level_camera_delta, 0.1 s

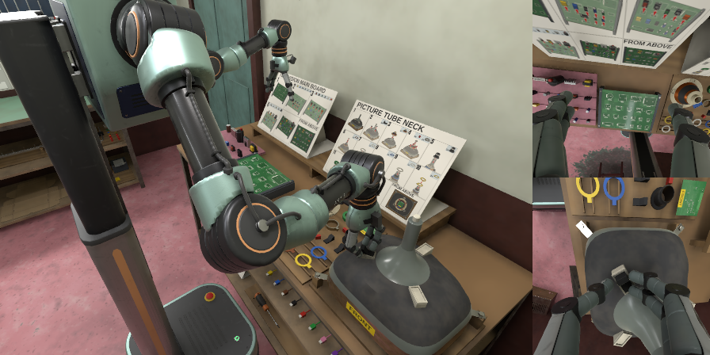R 215 575 531, 16 99 1, 80 -13 58, 20, tips 0 -19 146, 12 19 146, -12 18 146. L 38 422 1244, 0 100 0, 58 0 -81, 126, tips 0 75 145, 12 -74 147, -12 -74 147. Base. Camera 760, -2 56 83, 100 4 0

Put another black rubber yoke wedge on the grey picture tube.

R500492500500500500501t500500500i500500500m500500500 L500500500 B500500500
